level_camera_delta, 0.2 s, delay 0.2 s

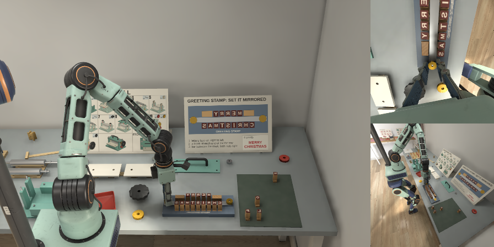R -118 1163 1147, 0 100 1, 25 0 -97, 24. Base. Camera 2015, -2 58 82, 100 4 0

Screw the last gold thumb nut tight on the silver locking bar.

R498500500499526500494 B500500500
